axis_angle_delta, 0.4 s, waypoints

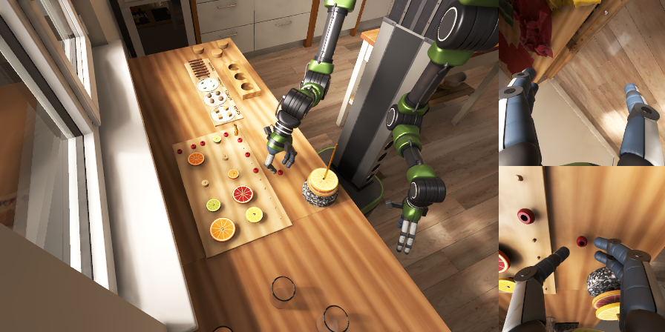R 553 88 883, -3 14 -99, -100 -5 3, 36, tips 0 -27 146, 12 26 147, -12 26 147. L 289 478 717, 31 34 -89, -76 -47 -45, 126, tips 0 75 145, 12 -74 147, -12 -74 147. Base. Camera 956 525 1640, -33 -52 -79, -84 54 0

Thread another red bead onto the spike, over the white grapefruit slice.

right position: 0.0 0.1 -0.1; rotation: -0.78 -0.09 0.61 8.2; gripper: 3.6; thumb: 0.0 0.0 0.0; index: 0.0 0.0 0.0; middle: 0.0 0.0 0.0
left position: 0.0 0.0 0.0
base: 0.0 0.0 0.0
